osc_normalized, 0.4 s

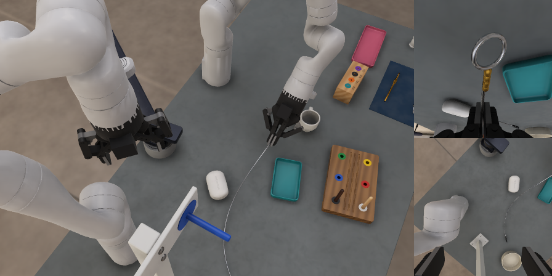R 133 -264 471, 1 8 -100, 78 62 6, 85. L 327 103 91, -14 -58 -80, 98 -18 -4, 2. Camera 390 -533 1069, -21 49 -85, 92 39 -1

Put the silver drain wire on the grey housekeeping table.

[0.000, 0.000, 0.000, 0.000, 0.000, 0.000, -1.00, -0.151, 0.196, -0.306, 0.071, 0.184, 0.228, 1.00]
